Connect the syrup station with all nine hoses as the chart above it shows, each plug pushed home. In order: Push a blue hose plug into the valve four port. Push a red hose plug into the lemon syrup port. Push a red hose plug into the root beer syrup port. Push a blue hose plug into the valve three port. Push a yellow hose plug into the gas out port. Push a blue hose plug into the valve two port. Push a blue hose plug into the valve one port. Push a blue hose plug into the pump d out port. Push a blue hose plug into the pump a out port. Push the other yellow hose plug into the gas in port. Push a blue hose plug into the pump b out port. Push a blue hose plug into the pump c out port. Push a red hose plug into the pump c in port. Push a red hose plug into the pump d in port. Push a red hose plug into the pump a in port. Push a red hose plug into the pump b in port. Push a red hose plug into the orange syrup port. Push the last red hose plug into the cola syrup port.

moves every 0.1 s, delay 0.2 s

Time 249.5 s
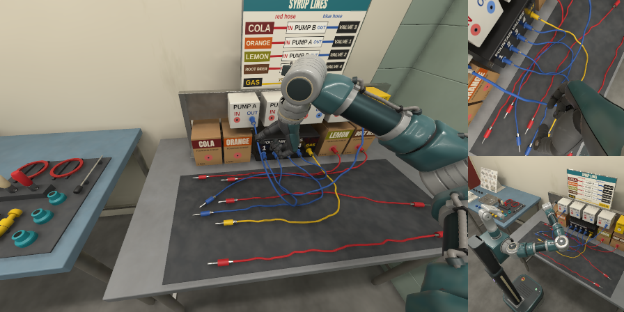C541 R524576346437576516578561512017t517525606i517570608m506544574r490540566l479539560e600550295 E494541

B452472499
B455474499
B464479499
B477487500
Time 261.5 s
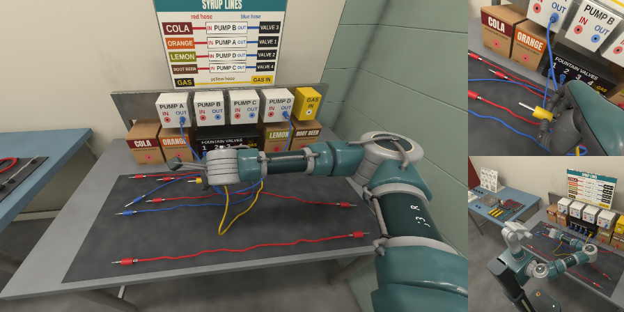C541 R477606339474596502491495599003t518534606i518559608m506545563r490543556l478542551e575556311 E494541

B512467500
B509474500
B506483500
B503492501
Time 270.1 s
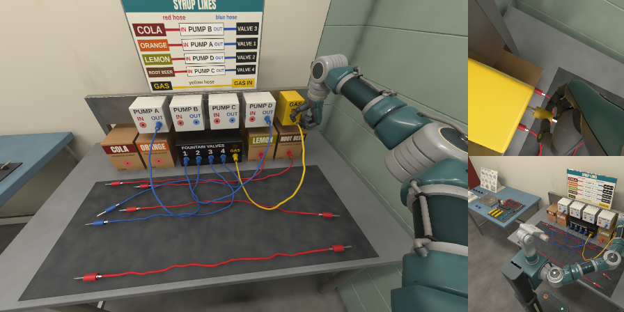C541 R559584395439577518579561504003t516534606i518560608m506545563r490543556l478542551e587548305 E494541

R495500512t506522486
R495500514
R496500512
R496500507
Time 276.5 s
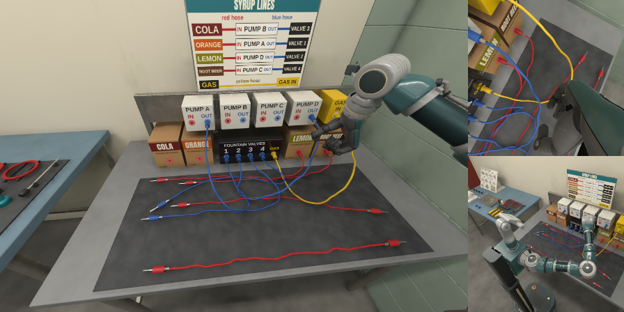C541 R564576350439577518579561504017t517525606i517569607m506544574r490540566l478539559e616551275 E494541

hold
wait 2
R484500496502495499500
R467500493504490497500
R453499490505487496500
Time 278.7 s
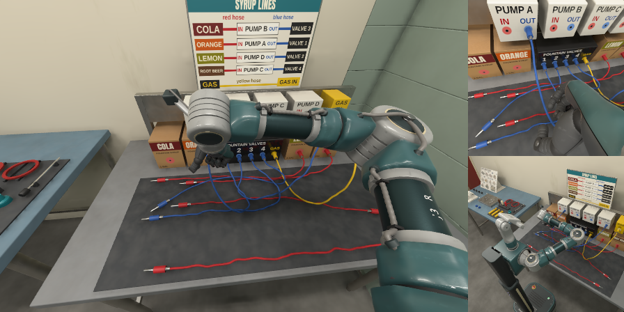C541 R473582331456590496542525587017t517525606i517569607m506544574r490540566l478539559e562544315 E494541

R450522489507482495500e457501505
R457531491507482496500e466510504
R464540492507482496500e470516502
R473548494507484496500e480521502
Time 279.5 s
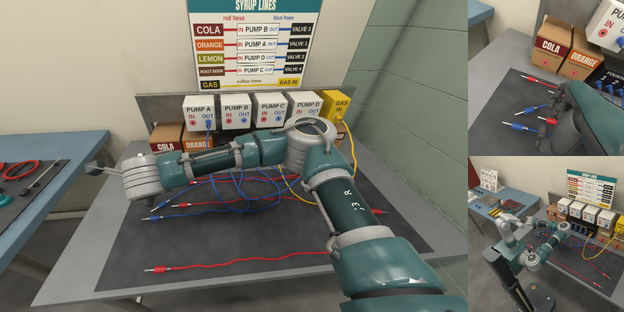C541 R441609324472596495497504600017t517525606i517569607m506544574r490540566l478539559e536555318 E494541

R498532499
R500518499501499500500
hold
hold
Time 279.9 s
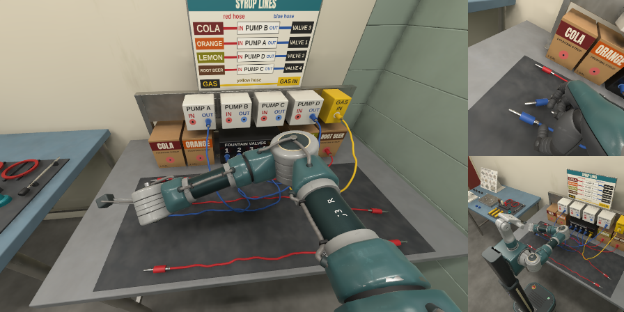C541 R439626324475597496487500599017t517525606i517569607m506544574r490540566l478539559e534562318 E494541

hold
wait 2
R501501500
hold
hold
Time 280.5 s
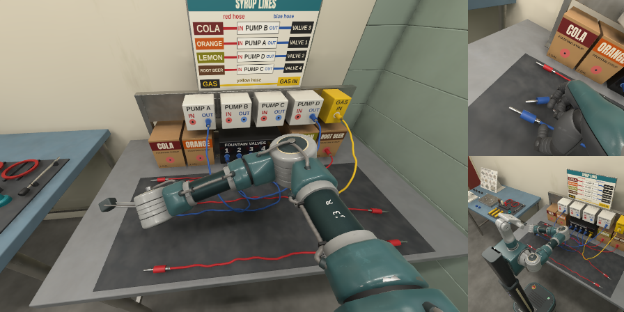C541 R439626324475597497487500599017t517525606i517569607m506544574r490540566l478539559e534562318 E494541

hold
R508513504497500500500e509503500
R516525509495499500500e517508500
R514529508496499500500e513513499
R505526502e503515498
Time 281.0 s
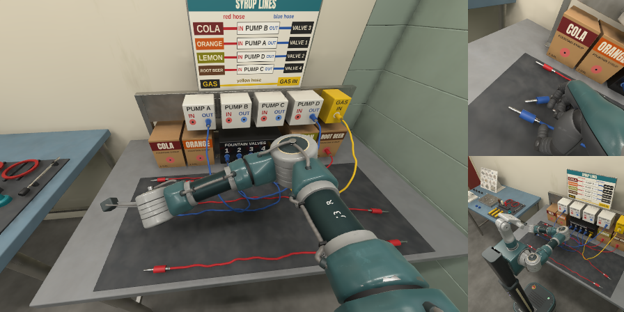C541 R442632326475597493486503599017t517525606i517569607m506544574r490540566l478539559e538565318 E494541

R495517499e494510498
R489510497500500500500e490504499
R485503497
R483501497
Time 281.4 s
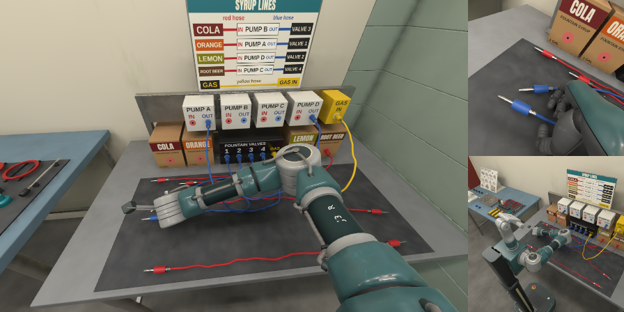C541 R442639326475596491486505599017t517525606i517569607m506544574r490540566l478539559e537569317 E494541

R482500497
R484501496
R490501498
hold
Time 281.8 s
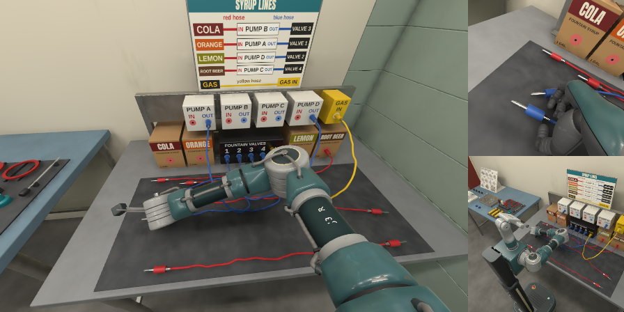C541 R435639325475596491486505599017t517525606i517569607m506544574r490540566l478539559e530570316 E494541

hold
R500500499
hold
hold
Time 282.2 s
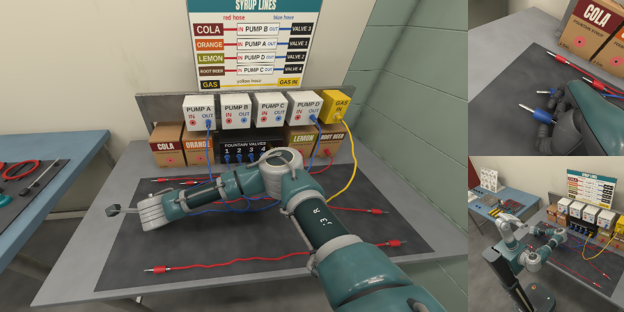C541 R434639325475596491486505599017t517525606i517569607m506544574r490540566l478539559e529570316 E494541

hold
R500502499
R500503499
R500504499
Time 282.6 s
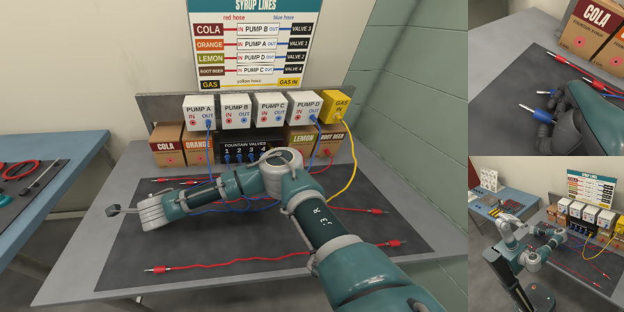C541 R434639325475596491486505599017t517525606i517569607m506544574r490540566l478539559e529570316 E494541

R500504500
R500502500
R500500499
hold
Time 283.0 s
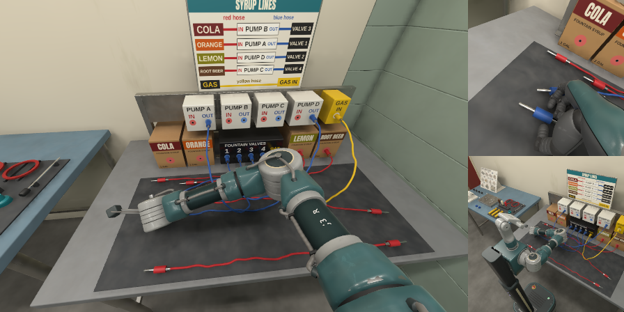C541 R434640325475596491486505599017t517525606i517569607m506544574r490540566l478539559e529571316 E494541

hold
hold
R499499499
R499498499
R500498499
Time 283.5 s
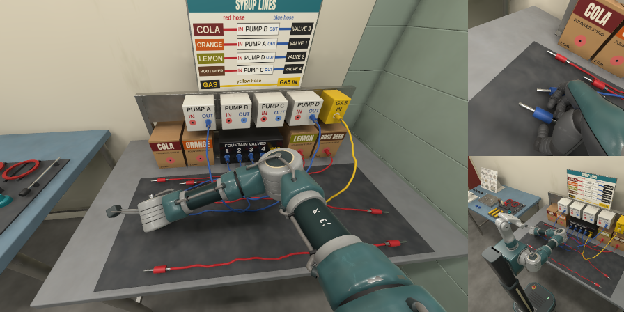C541 R434640325475596491486505599017t517525606i517569607m506544574r490540566l478539559e529571316 E494541

hold
hold
hold
Rt501505500i501495500
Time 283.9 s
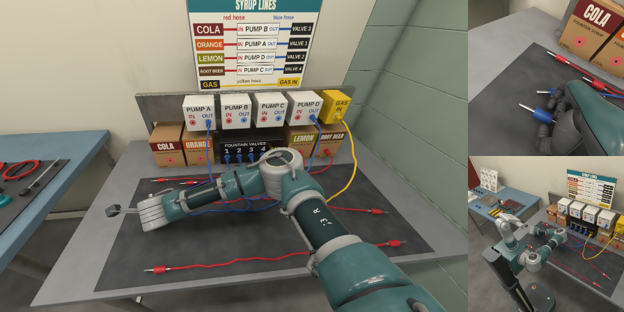C541 R434639325475596491486505599017t517525606i517569607m506544574r490540566l478539559e529571316 E494541

hold
hold
Ri500495500
Rt500501500
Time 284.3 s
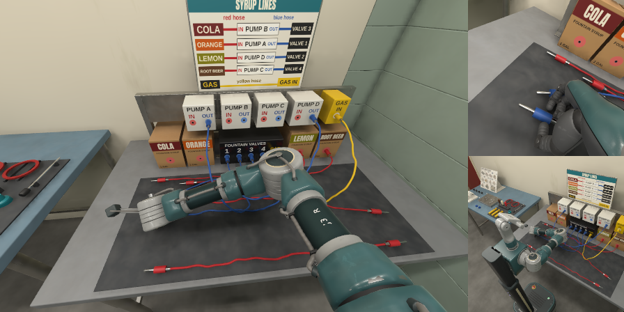C541 R434639325475596491486505599010t518529606i518564607m506544574r490540566l478539559e529571316 E494541

Rt500502500i500495500
Rt500503500i501495500
Rt500504500i501495500
Rt501503498i501496498
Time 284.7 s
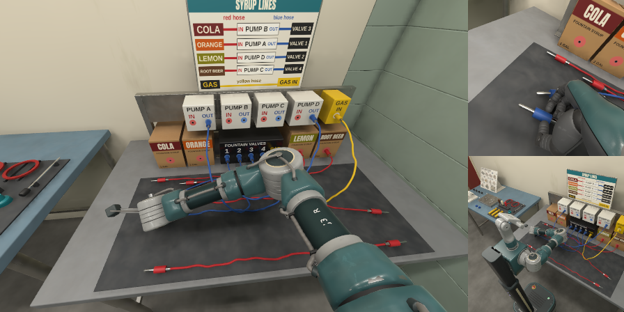C541 R434639325475596491486505599006t518531607i518560608m506544574r490540566l478539559e529571316 E494541

Rt501512493i502488492m500500497r500500498l501501498
Rt502521487i504481486r500500497
Rt502523486i505479484m500500497l501501497
R499496499i505478485m500500497r500500497
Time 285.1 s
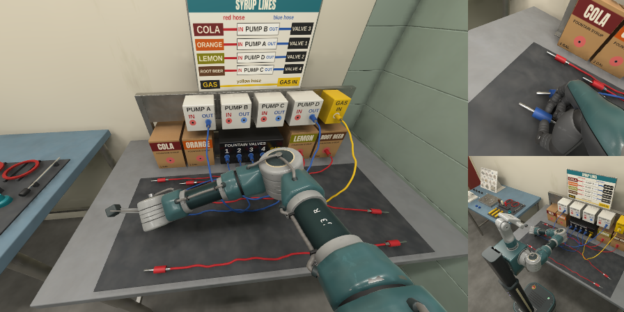C541 R434639325475596491486505599004t518532606i518559608m507544572r490540564l479540558e529571316 E494541

R499487499t501518490i504482489m500500497r500500497l500500498
R500475493t501514492i503486492m500500497l500500498e501482503
R502465483t500511494i502488493m500500497r500500497l500500498e500477503
R504458473500501500500m500500497l500501498e502476503
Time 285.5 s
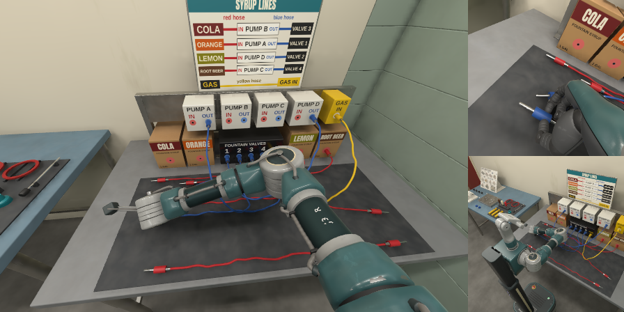C541 R434632323475596492486505599004t518532607i518559608m507544568r490540561l479540555e530567317 E494541

R507455469499502500500t500514492i503486491m500500497r500501497l500501498e501476502
R515457473498505501500t501516491i504484490m500500497r500501497l500501498e507477502
R526460481496510502500t501519489i504482488l500501498e518480503
R536466491494514503500t502521487i504480486m500501498r500501498l500501498
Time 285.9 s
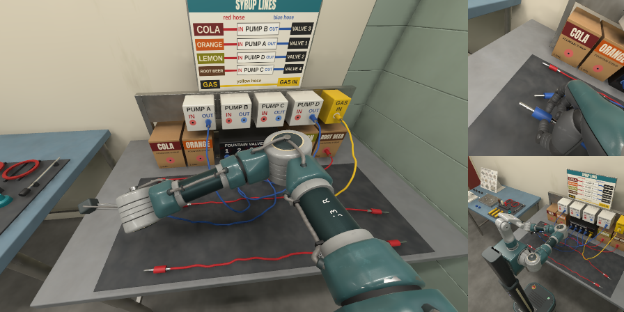C541 R437616313473596492489506599004t518532607i518559608m507544565r490541558l478541553e531558318 E494541

R541474500493516504500t502523485i505478484
R543481505493518505500t502524484i505477483r499502499e541494500
R544484508493518505500e540494497
R544485508493518504500
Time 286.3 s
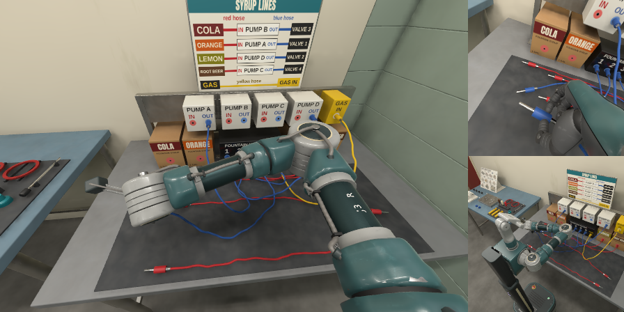C541 R455602312464593490514516598004t518533607i518559608m507545563r490542556l478542551e545553318 E494541

R543485509493518504500
R543486508494518504500
R542486508494518504500
R541486509493518504500e539494487
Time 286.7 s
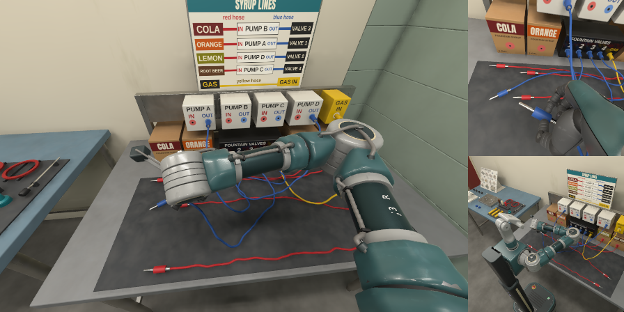C541 R471596316457590492535525590004t518533607i519559609m507545563r490543556l478542551e563553316 E494541

R539486511493517504500
R536487513494517504500t502522486i505478484
R534489514494518504500t501518489i504481487m500501499r500501499l500500499
R531490516493518504500t500513492i503485491m500501498r500501498
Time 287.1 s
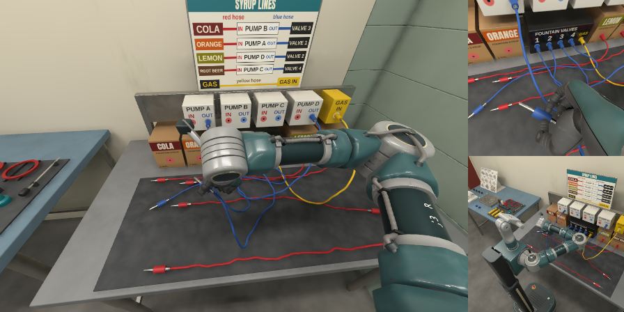C541 R487590321449586496554536576004t518533607i518559609m507545563r490543556l478542551e579551310 E494541

R529491518493518504500t500511494i503488493r500501499
R526492521494517504500m500499500
R523493523494517504500r500500501l501500501
R520494525494518504500
